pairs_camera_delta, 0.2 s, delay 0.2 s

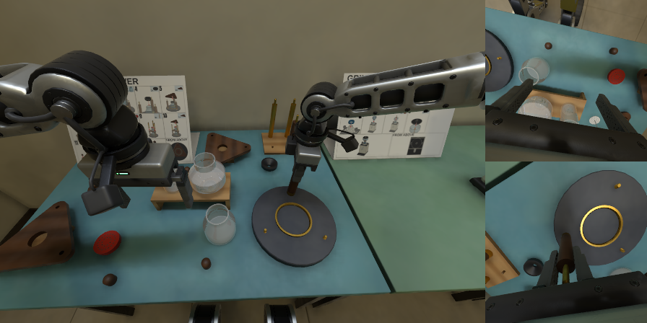R 149 32 496, 0 70 72, -18 71 -68, 24. L -160 72 335, 0 69 72, -100 0 0, 110. Base. Head 0 46. Camera 495, 0 -69 -72

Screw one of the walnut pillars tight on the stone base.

R: position x=+1 y=+0 z=+0 rotation rx=+0.0 ry=+1.5 rz=+1.8 grip=+14 | L: position x=+0 y=+0 z=+0 | base forward=+0 left=+0 turn_left=+0.0 | head pan=+0.0 tilt=+0.1
